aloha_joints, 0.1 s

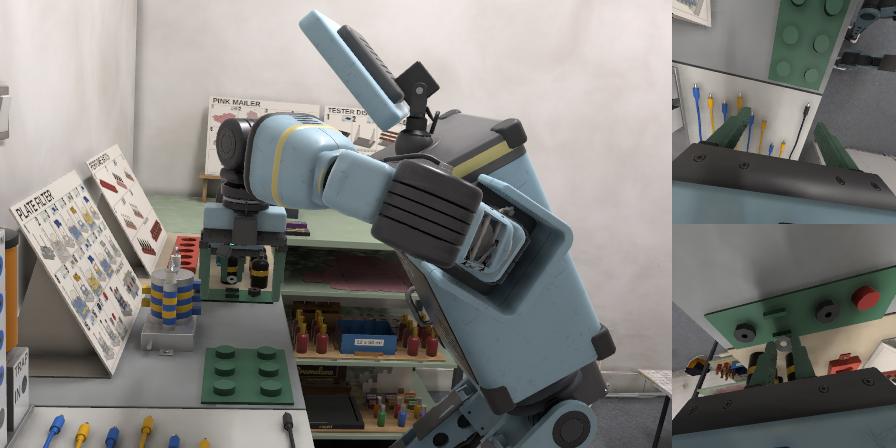R joints 134 44 -109 119 -94 99 -16, 446 -269 48, -1 -41 -91, 100 -1 0, 22. L joints 150 58 -101 117 -71 95 -32, 441 273 186, 0 0 -100, -100 1 0, 88. Torso joints 336. Base. Camera 467 1207 484, -16 -97 -20, -99 14 9
[2.615, 1.010, -1.759, 2.042, -1.242, 1.660, -0.555, 0.80, 2.331, 0.761, -1.909, 2.071, -1.648, 1.735, -0.276, 0.20, 0.336, 0.000, 0.000, 0.000]

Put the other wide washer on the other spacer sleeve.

[2.615, 1.009, -1.759, 2.042, -1.242, 1.660, -0.555, 0.80, 2.367, 0.851, -1.826, 2.090, -1.565, 1.691, -0.348, 0.14, 0.336, 0.000, 0.000, 0.000]
